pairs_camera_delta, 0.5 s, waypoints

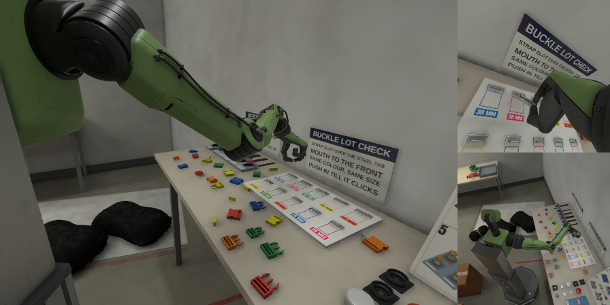R 259 41 893, 2 95 30, 99 -7 14, 1, tips 17 34 106, 18 56 108, 7 45 62, -10 43 56. Base. Camera 439, 1 -95 -32

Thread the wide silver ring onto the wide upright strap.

position x=+0 y=+0 z=+0 rotation rx=-0.3 ry=+0.4 rz=-0.1 grip=-1 thumb thumb_x=+0 thumb_y=+7 thumb_z=-3 index index_x=+1 index_y=-8 index_z=-5 middle middle_x=+0 middle_y=+0 middle_z=+1 ring ring_x=+0 ring_y=-1 ring_z=+0 | base forward=+128 left=+16 turn_left=+14.4
